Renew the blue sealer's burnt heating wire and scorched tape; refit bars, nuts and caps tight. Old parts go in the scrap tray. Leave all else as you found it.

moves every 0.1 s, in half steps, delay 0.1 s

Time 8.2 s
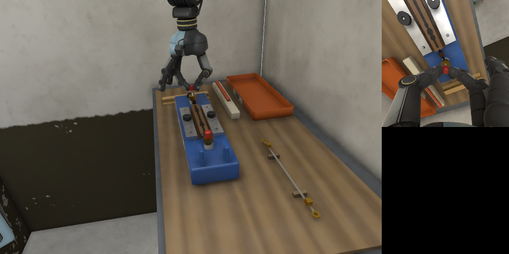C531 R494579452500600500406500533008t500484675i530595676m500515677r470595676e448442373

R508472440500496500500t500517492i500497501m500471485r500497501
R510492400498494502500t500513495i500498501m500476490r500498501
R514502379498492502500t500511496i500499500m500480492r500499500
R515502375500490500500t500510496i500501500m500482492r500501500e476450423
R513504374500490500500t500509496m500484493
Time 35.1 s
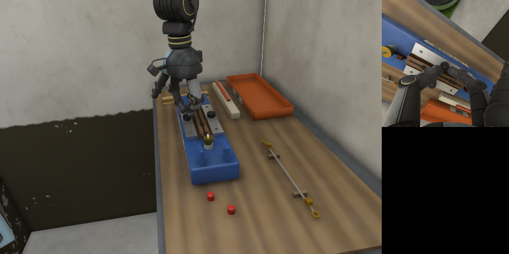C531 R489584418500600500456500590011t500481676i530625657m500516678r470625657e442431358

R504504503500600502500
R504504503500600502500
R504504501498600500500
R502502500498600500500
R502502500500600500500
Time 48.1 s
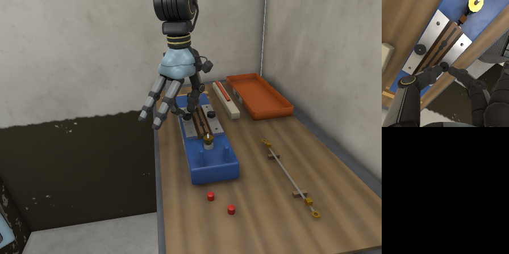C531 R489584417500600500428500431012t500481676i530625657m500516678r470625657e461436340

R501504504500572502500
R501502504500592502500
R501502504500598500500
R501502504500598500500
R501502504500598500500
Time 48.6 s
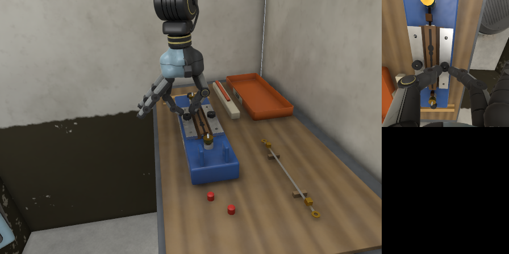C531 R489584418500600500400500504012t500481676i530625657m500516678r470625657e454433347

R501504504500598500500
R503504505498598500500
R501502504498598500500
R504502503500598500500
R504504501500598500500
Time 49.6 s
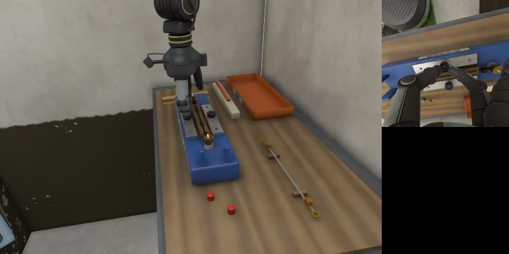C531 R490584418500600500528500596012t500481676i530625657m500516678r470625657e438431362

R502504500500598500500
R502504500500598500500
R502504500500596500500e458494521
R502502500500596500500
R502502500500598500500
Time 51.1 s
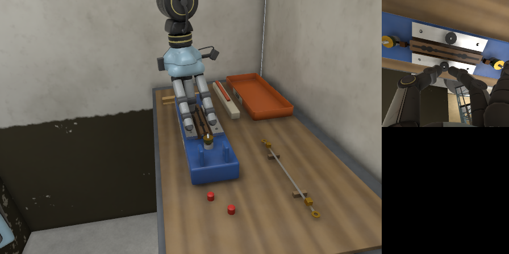C531 R489583417500600500512500401012t500481676i530625657m500516678r470625657e414436385

R500502502500598500500
R500504502500596500500
R499504504500596500500
R500506502500582500500
R502514502500546500500
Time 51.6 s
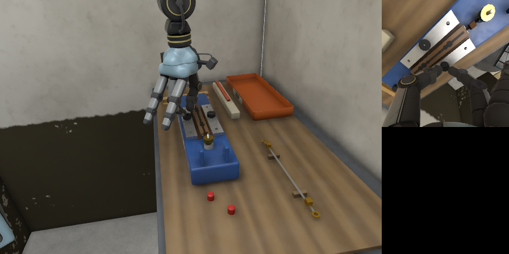C531 R489583417500600500432500427012t500481676i530625657m500516678r470625657e405442394

R504520501498500500500
R504516501498448500500
R504508501500414500500m500501500
R504508499500400500500m500500501
R502506500500398500500
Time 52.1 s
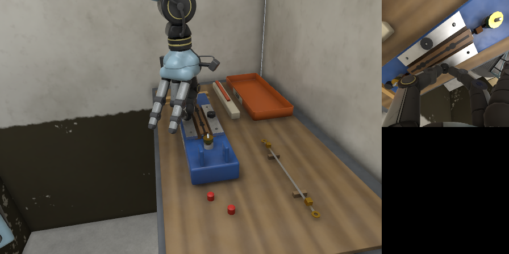C531 R490585417500600500471500404012t500481675i530625657m500517678r470625657e411439390

R500506502498396500500t500500501e525474458
R502506502498396502500
R502508502498396502500
R502508500500398502500
R502508500500398500500
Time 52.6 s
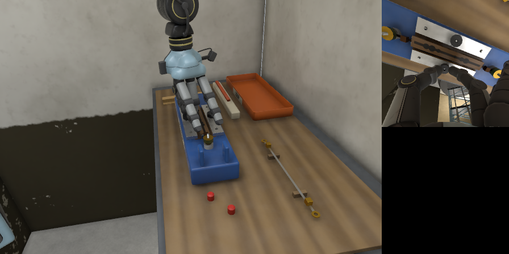C531 R490585417500600500560500420012t500481676i530625657m500517679r470625657e420435381

R502508500500396500500m500500499
R502508500498396500500
R502508500498396500500m500499499
R502508502498396500500
R502508500500398500500
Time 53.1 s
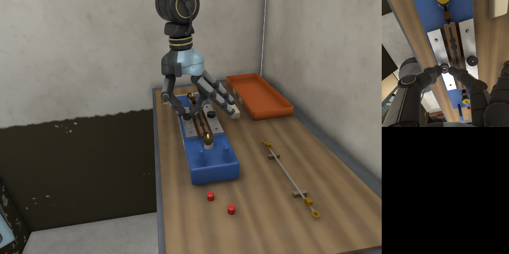C531 R490585418500600500600500501012t500481676i530625657m500517678r470625657e429433373

R502508500500398500500
R502510500498396500500
R504510503498396500500
R504508503500396500500
R502510500500396500500m500500501
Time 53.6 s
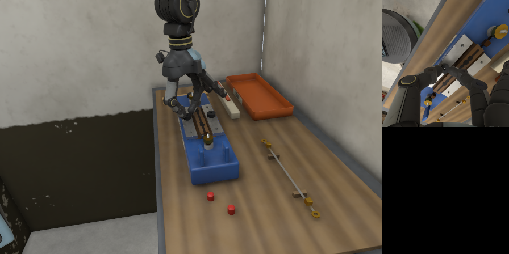C531 R489585418500600500559500581012t500481676i530625657m500516678r470625657e437432365

R502510502500396500500
R502510502500398500500
R502510502500398500500e519494469
R502510502500396500500e519494469
R502510502500396500500m500500499e522496465
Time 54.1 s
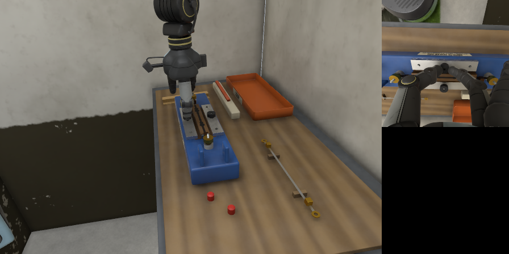C531 R489585418500600499469501595012t500481676i530625657m500517679r470625657e444432358

R502510502502396500500e522496463
R502510502502396500500e524498463
R500510502500398500500
R500510502500398500500m500499500
R500510502500396502500
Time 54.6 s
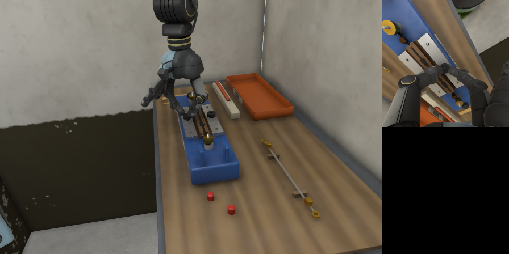C531 R489585418501600499405501532012t500482676i530625657m500517678r470625657e452433350

R502510502500396502500
R502510502502396502500
R500510502502404500500
R500510502500438500500m500498500
Rt500499501
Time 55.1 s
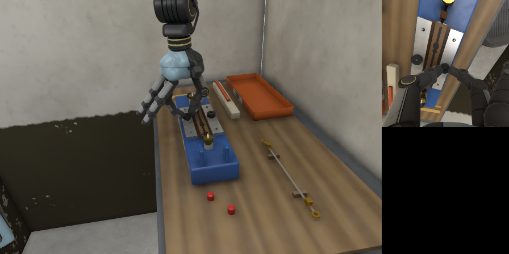C531 R489585417501600500412501453012t500482676i530625657m500517678r470625657e460436343

R500510502500494502500
hold
hold
R501500504t500498501m500500499
R501492504500506500500t500493501m500504500
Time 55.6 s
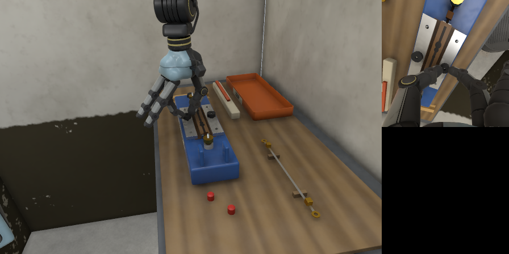C531 R489585417500600500413500451012t500481676i530625657m500517678r470625657e460436342

R501492504500536500500t500489500m500509500
R501496504500568502500t500490499m500510500
R503502505500584502500t500494499m500507500
R504504503500588500500
R502502502500588500500
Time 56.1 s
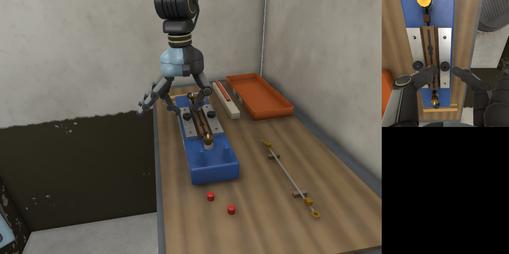C531 R489583418500600500400500507033t500470676i530625657m500527678r470625657e455433347

R500504502500580500500
R502512502500550500500
R502520502500518500500
R502522502
R502520502
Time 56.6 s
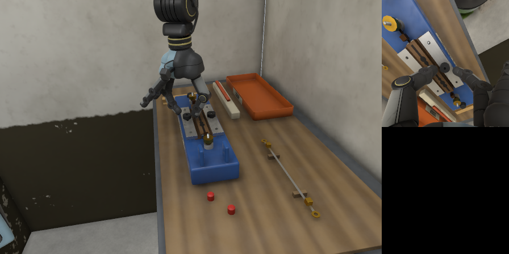C531 R489586418500600500411500545034t500470676i530625657m500527678r470625657e452433351

R502514500t500501500
hold
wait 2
Rt500501500m500498500
Rt500505500m500495500
hold
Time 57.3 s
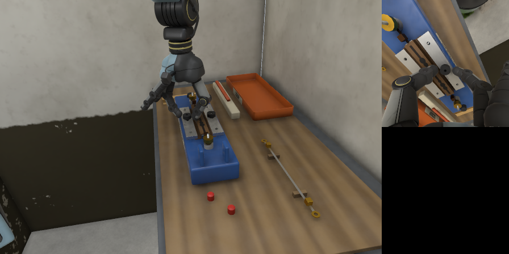C531 R489587418500600500410500544030t500472676i530625657m500525678r470625657e453434351

Rt500505500m500495500
Rt500505500m500495500
Rt500501500m500499500
R500504502t500504498i500498502m500493497r500498501
Rt500508497i500494505m500486495r500495505
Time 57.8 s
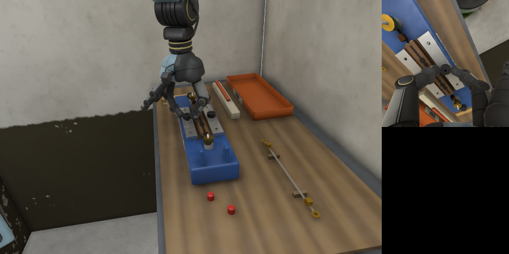C531 R489587418500600500410500544023t500476676i530624657m500522678r470624658e453434351

R502504502498494500500t500511496i500493506m500483493r500493506
R502504502498458500500i500492506m500484494r500492506
R502504502500420500500t500511496i500492506m500484494r500492506
R502502500500402500500i500492506r500492506
R500502500500398500500i500492505r500492505
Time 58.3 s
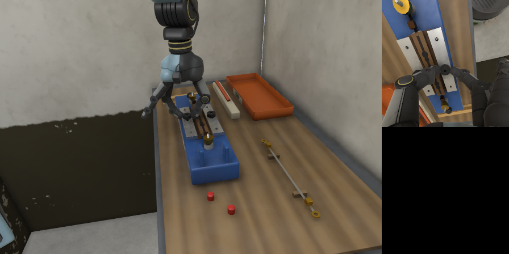C531 R489587418500600500400500497020t500477675i530613667m500520677r470613666e457435347

R500504502500396500500i500492505r500492505
R502504500500398502500i500492505r500492505
R502502502500408502500i500492505r500492505
R502498502500444500500
R502494502
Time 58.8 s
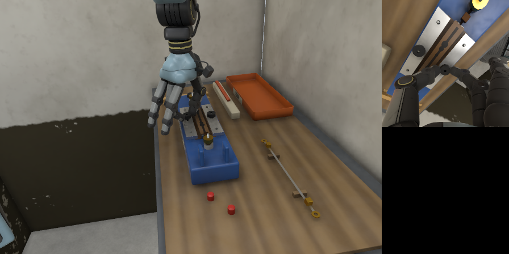C531 R489587417500600500433500425020t500477675i530601674m500520677r470601674e466439339

hold
hold
hold
hold
R502480502
R510460502500504500500t500509497m500486495
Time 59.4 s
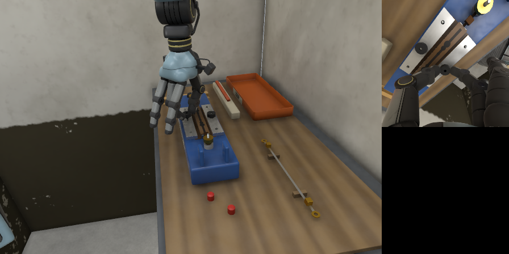C531 R489586417500600500434500425020t500477675i530600675m500520677r470599675e465438338

R544464503500516500500m500487496
R583486504500530502500t500508498m500488496
R606500507500538502500
R610502506500542500500m500488496
R610502506500542498500
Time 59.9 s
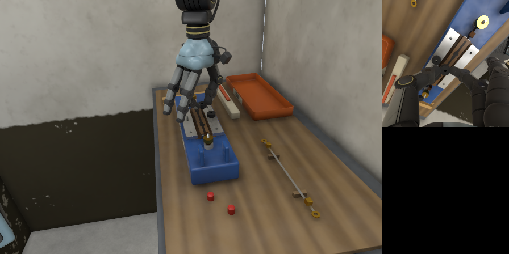C531 R507579418500600500419500442021t500477675i530600675m500520678r470599675e469442338

R612504506500542498500t500507498
R612506506500542500500m500489496
R610504506500542500500
R610504506500542498500
R610504506500542498500
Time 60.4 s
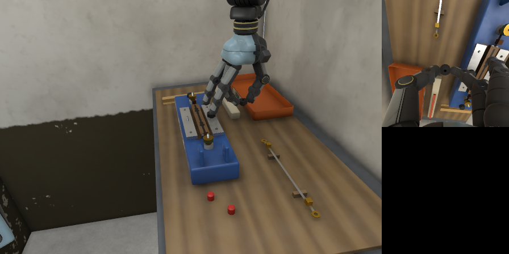C531 R536579419499600500403499478021t500477676i530600675m500521678r470599675e480453342

R609512506500540498500
R604528507500538498500
R578564505498528498500
R548596504498518498500
R522606504
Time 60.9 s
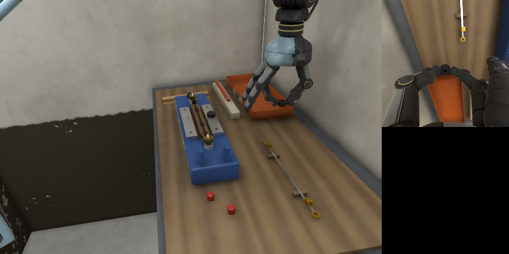C531 R560587420499600499400499510021t500477676i530600675m500521678r470599675e490470349

R508594503
R500566502
R498540502
R500516502
R500508502
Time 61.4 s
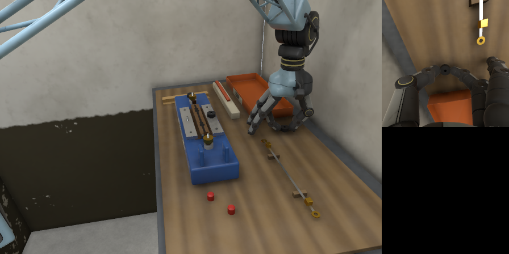C531 R562605420500600499401500512021t500477676i530600675m500520678r470599675e494477351

hold
hold
Rt500504499m500495499
Rt500501500m500500501
Rt500499500m500501500
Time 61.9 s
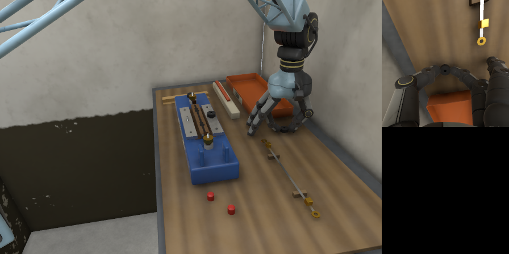C531 R562605420500600500401500512021t500476676i530600675m500521678r470599675e494477351

Rt500499500
Rt500499500m500501500
Rt500498500m500501500
Rt500495500m500504500
Rt500495500m500505500
Rt500495500
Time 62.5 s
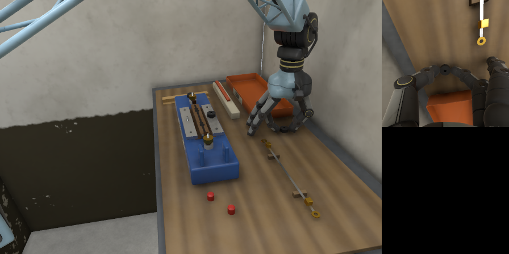C531 R562605420500600500401500512027t500473675i530600675m500524678r470599675e494477351

Rt500496500m500504500
Rt500496500
hold
R502494502t500499501i500522484r500523484
R502474502t500502500i500524483m500497499r500524483
R502442502t500506499i500514491m500490498r500513491
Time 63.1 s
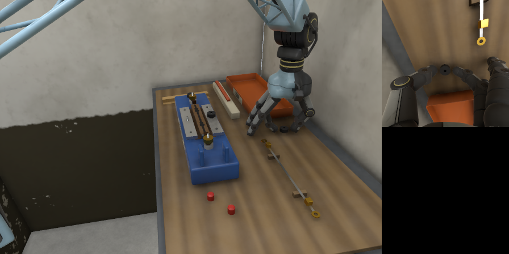C531 R562603420500600500401500512035t500469676i530611668m500528678r470611668e493476351

R502408502t500510497i500495504m500485496r500495503
R475406502500498500500t500500501i500504496m500502501r500505496
R431432501500494500500t500497501m500508502
R392464500500490500500
R374486501500486502500
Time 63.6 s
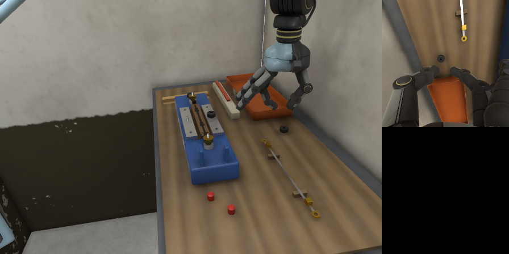C531 R552584420501600500400501509029t500472675i530622658m500524677r470623658e483458346

R368498500500486502500m500502501
R368502500498486502500
R368500500498486502500
R368500502500488502500
R370500501499488504500
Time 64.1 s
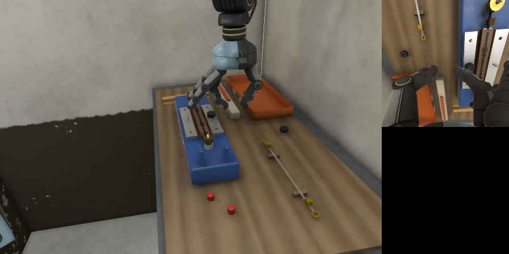C531 R517582420501600500400501496033t500471675i530624657m500527678r470624657e467442345

R372500501499486504500
R392500502500488502500
R420502503500492502500
R453502502
R484504501500498502500
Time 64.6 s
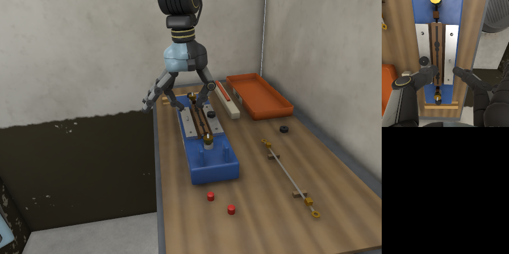C531 R489581420501600500401501486033t500471675i530624657m500527678r470624657e456434345

hold
hold
R502504502
Rt500501501m500498500
R502508502t500504501m500494500
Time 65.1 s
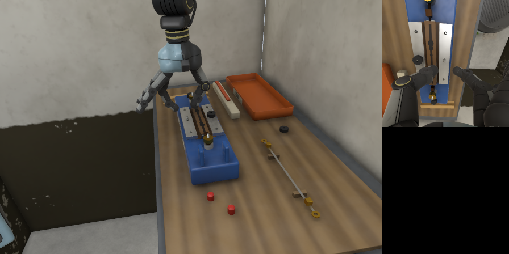C531 R488581420501600500401501486033t500471676i530624657m500527678r470624657e456434345

R502514502t500505500
R500516502t500506500m500494500
R500516502t500503499i500499501m500496499
R500516502t500506498i500497503m500491497r500497502
R502516502t500501500i500501500m500499500r500500499
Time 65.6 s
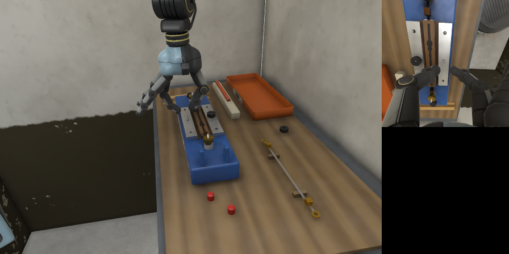C531 R488584420500600500401500486019t500477676i530624657m500520678r470624658e457435346

R502518502i500501499
R500522502t500499501i500501499r500503498
R500526502
R502526500m500501500
R502518500
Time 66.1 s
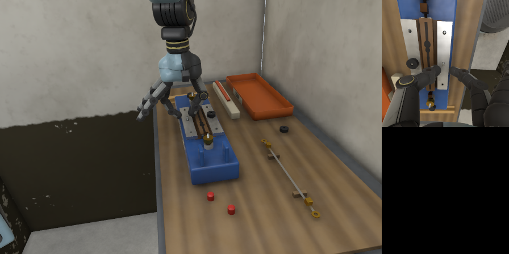C531 R488589420500600500401500486017t500478676i530624657m500519678r470626656e459437348

hold
R502508502
hold
Rt500500501m500499500
Rt500503501m500495500
Rt500503501
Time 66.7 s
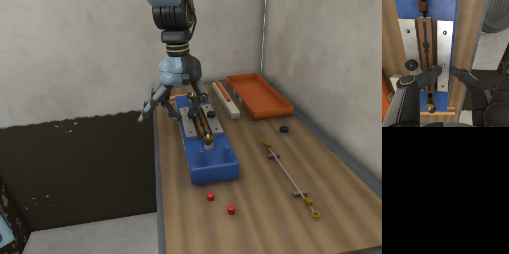C531 R488589420501600500401501486014t500481675i530624657m500518678r470624658e459437348

Rt500504501m500495500
Rt500504500m500495500
Rt500505500m500495500
Rt500505500m500494500
Rt500501500m500493500
Rm500492499
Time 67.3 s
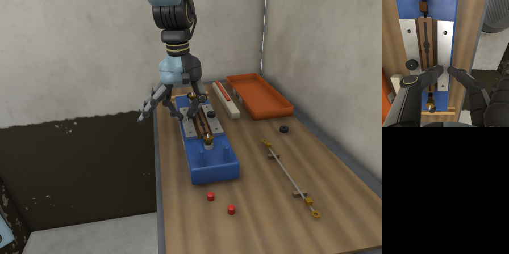C531 R488589420501600500401501486007t500482677i530624657m500513680r470624658e459437348

Rt500509496i500498502m500488494r500499501
Rt500516493i500493506m500478489r500496504
Rt500522490i500493506m500471484r500492507
R502510502i500492506r500491507
R504504503i500492506r500492506
R504496503i500492506r500492506
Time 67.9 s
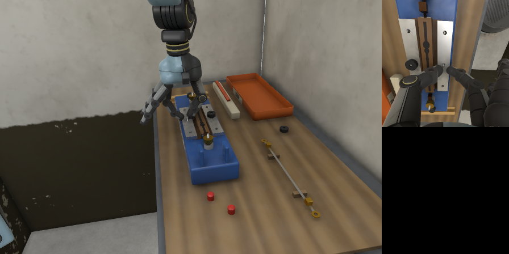C531 R488589420501600500401501486006t500483677i530615665m500512679r470614666e459437348

R504484503i500492505r500492505
R502472500i500492505
R502470500i500492505r500496502
R502472502i500492505r500494503
R501484504i500493504r500493504
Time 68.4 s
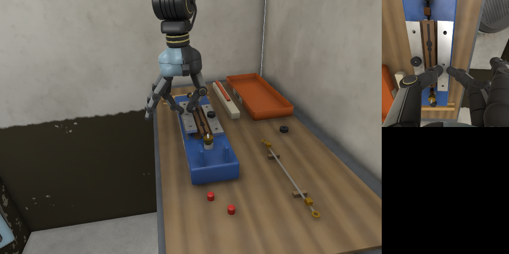C531 R488582420500600500401501486006t500483676i530602673m500512679r470605672e457434345

hold
Rr500495502
hold
R500498498
R500480490i500498500r500497501
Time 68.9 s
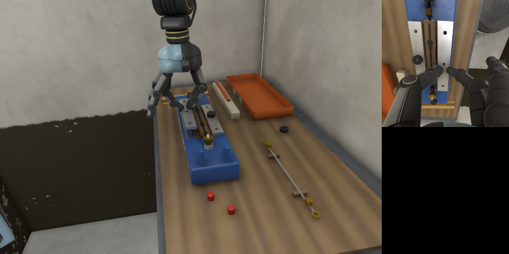C531 R488581420500600500401500486006t500483676i530598675m500512679r470597675e456434344

R500464474
R499472435i500498501
R497488396
R495500371
R494502367
